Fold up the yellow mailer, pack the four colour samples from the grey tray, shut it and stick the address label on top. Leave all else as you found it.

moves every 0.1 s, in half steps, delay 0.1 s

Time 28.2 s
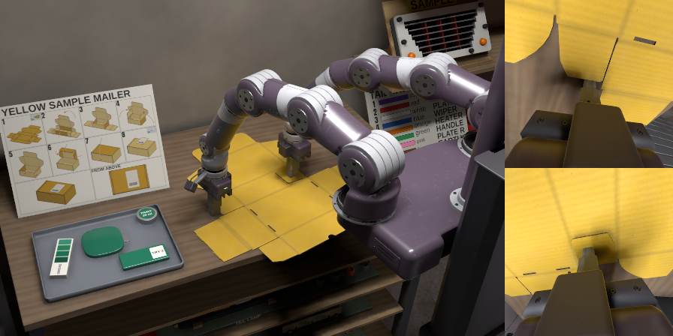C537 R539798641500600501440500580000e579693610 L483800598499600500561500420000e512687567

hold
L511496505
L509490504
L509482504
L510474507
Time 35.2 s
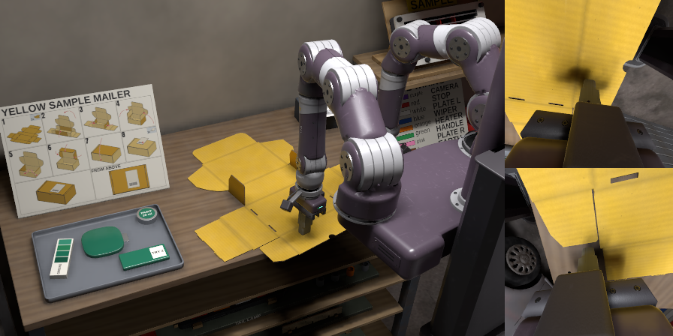C537 R596801620500600500439500579000e602674611 L545800580500600500560500420000e544673580

R488500489
R490500490
R491500492
hold
hold
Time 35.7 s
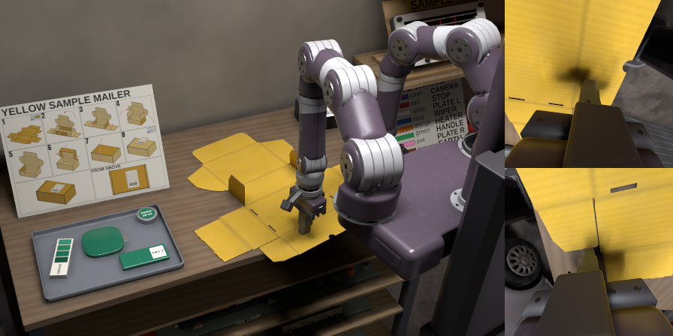C537 R594801618500600500439500580000e601675609 L545800580500600500560500420000e544673580

R495496494
R495490494 L501508498
R493480493
R491472492
R486464488
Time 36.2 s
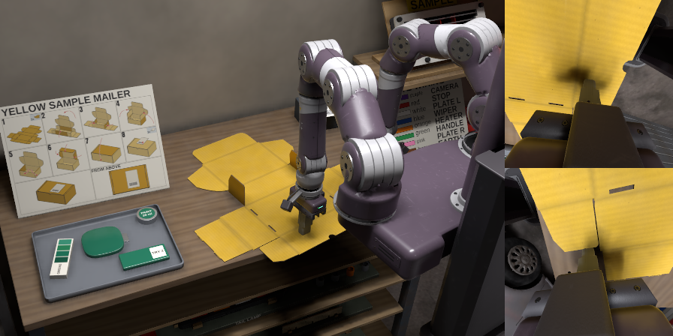C537 R594798618500600500439500580000e601673609 L545800580500600500560500420000e544673580

R483460486
R486472488500500500500
hold
hold
R495500497
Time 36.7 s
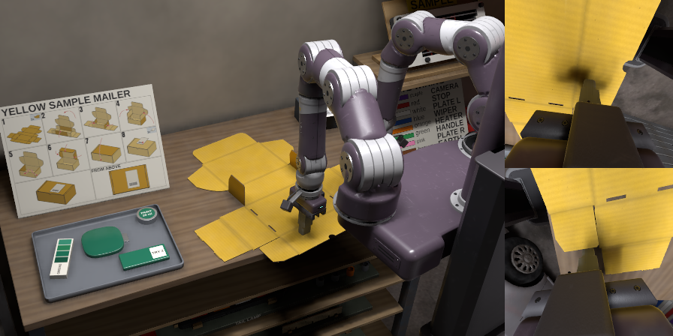C537 R592792616501600500440500580000e601666606 L545800580500600500560500420000e544673580

hold
hold
R490488493
R488480492
R510496507
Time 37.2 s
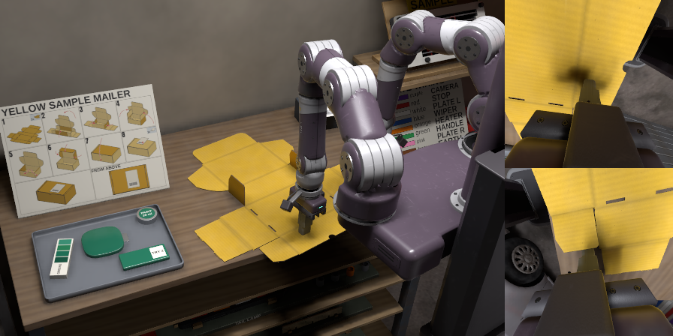C537 R591790616500600500439500580000e600665605 L545800580500600500560500420000e544673580

R533522523
R530546523
R512554511
R498540496
R490518490
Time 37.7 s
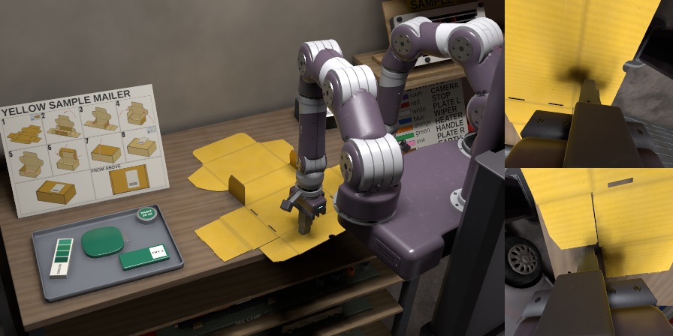C537 R595799619501600499439501580000e602672610 L545800580500600500560500420000e544673580

R490504490
R491498492
R495486494
R493474495
R491462492
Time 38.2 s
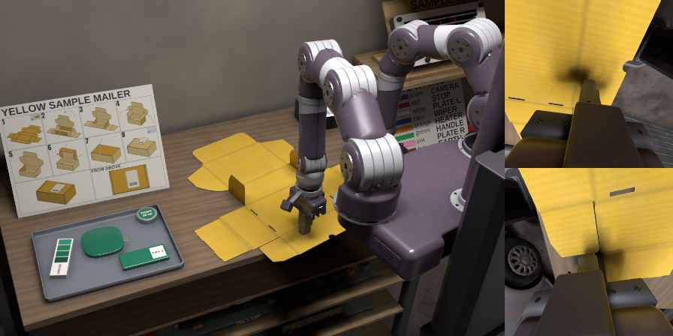C537 R593799617500600500439500580000e600673608 L545800580500600500560500420000e544673580

R486452488
R476450479
R463456470
R449468461
R441484455
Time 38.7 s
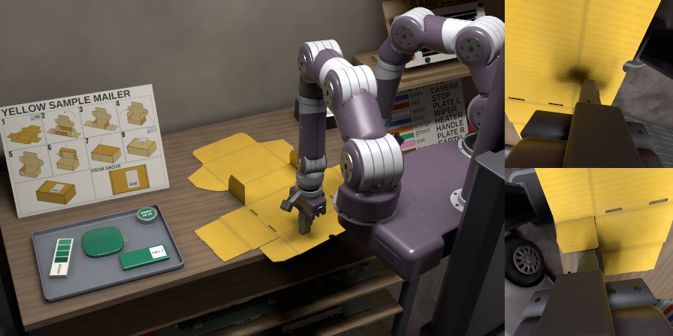C537 R587787612500600500440500580000e599663602 L545800580500600500560500420000e544673580

R439504451
R442520453
R452536460
R464546468
R476544479 L499498497
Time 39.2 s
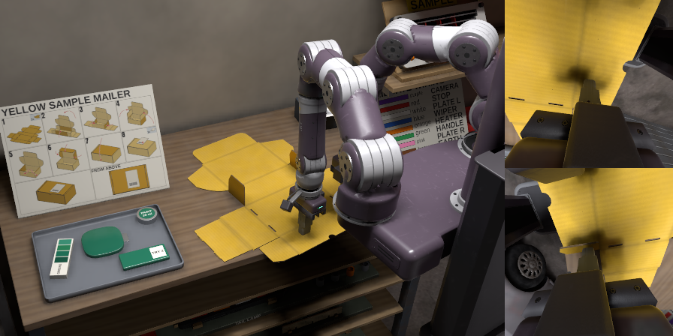C537 R572791601501600500439500580000e589666592 L545800580500600500560500420000e544673580

R486534488 L490486493
R495522494 L460480470
R498514496 L429478444
R501510496 L413486429
R499510497 L410496426
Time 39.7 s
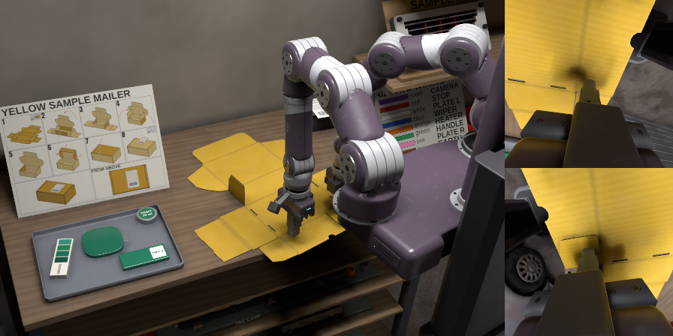C537 R569798599500600500439500580000e585673591 L534797573501600500560500420000e535670576

R501510498 L410506429
L414510434
L436514449
L463516470
L485514490
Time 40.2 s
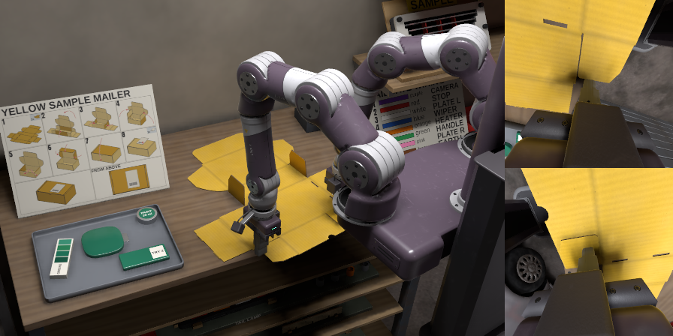C537 R569798599500600500439500580000e585674591 L514799556501600501560500420000e512672559

L500510500
L508506506
L512502508
L513502509
L512502508
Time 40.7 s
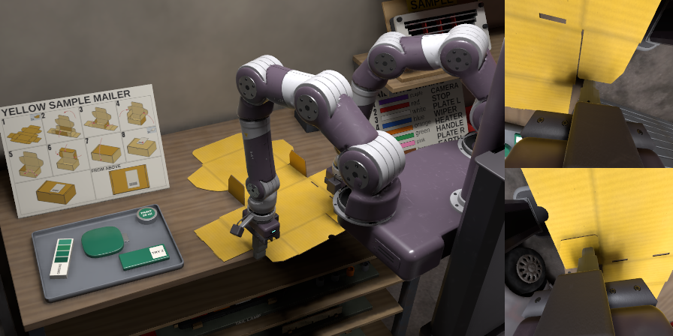C537 R569798599500600500439500580000e585674591 L514801557500600500561500420000e511674559

hold
hold
L510498507
L509492504
R499512497 L509484504
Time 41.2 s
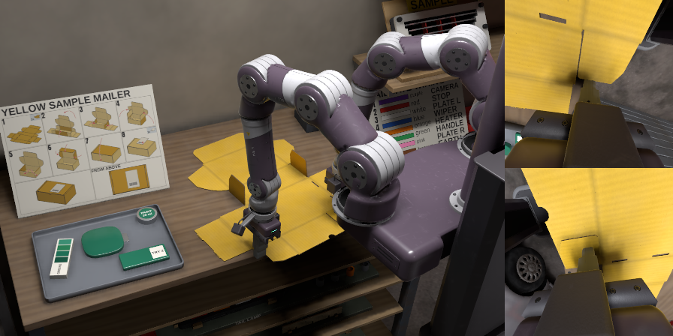C537 R570798599501600500440500580000e585674591 L514801557499600499561500421000e512674560

L511474505
L516464508
L519460511
L516472508
L511490505502500497500
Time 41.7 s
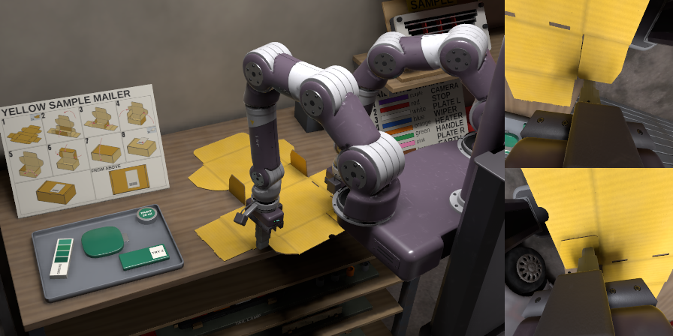C537 R570798599500600500440500580000e585674591 L516793558499600500560500420000e515666560

hold
hold
L510490507
L512482508
L491498492
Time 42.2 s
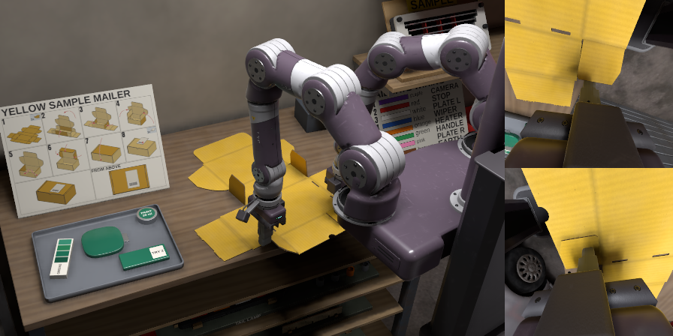C537 R570798599500600500440500580000e585674591 L517791559500600500560500420000e516664560

L466522475
L470546477
L488554489
L504540501
L510518507
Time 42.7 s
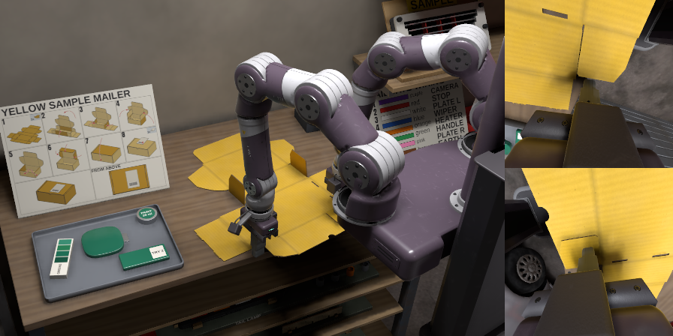C537 R569798599500600500439500580000e585674591 L513800556501600500560500420000e510671557

L512504508
L512498508
L508488503
L507474505
L510460507
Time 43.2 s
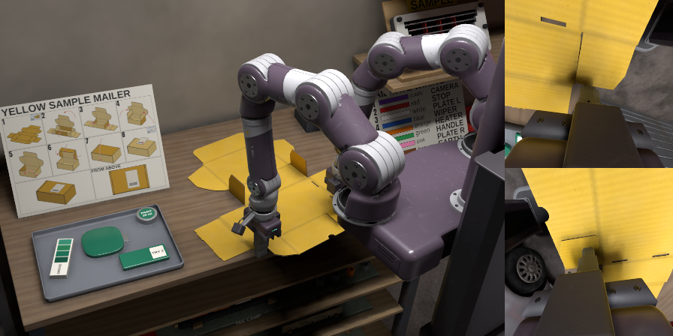C537 R569798599500600500439500580000e585674591 L515799557500600500561500420000e512673559

L515452510
L526452518
L539454529
L552468538
L559484545
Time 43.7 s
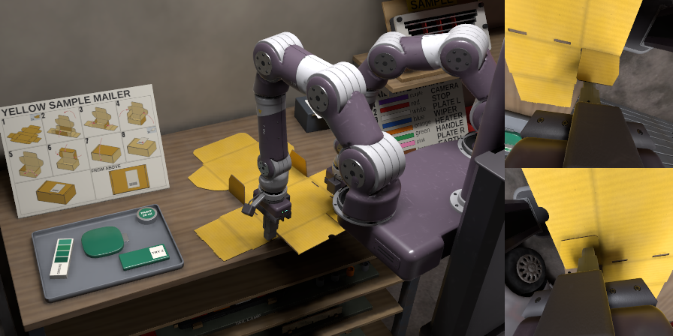C537 R569798599500600500439500580000e585674591 L522787563500600500561500420000e520661561

L559504545
L557520544
L547536537
L539546529
L524544519
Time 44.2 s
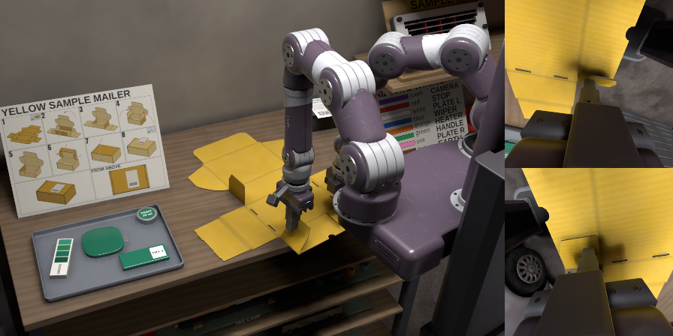C537 R569798599500600500439500580000e585674591 L536792574500600500561500420000e535663573

L513534509
L505522503
L503514499
L501508498
L500508500
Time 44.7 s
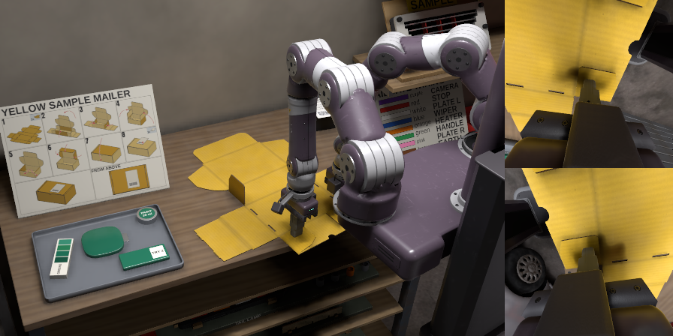C537 R569798599500600500439500580000e585674591 L539798576500600501561500420000e538671577

hold
hold
R501496498501500498510 L501494498500500500510
R501478498501500498514 L501476498499500502514
R501442498 L501442498
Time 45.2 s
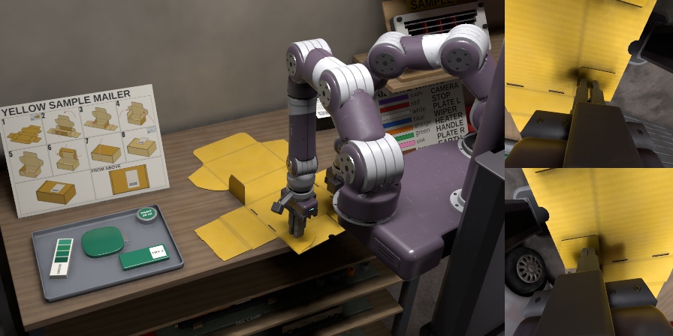C537 R569798599500600500440500580013e585673591 L539798576501600501561500420014e537671576

R502416501500500500518 L504418498500502500519
R491416513 L516422499
R470434533500502500530 L525440502500500500529
R441464561 L536470508
R420488586498500499529 L542500509503500502529
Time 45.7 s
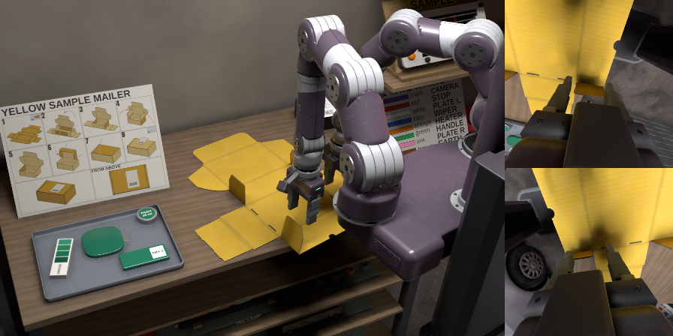C537 R565780604500600500440500580062e590659590 L542781576500600501560501420062e542655571

R412504593 L537534506510500507500
R411510592502500501503 L526556501514500512503
R414522587 L514566497512502511500
R420536578 L508566496510502507500
R433550563 L504556498
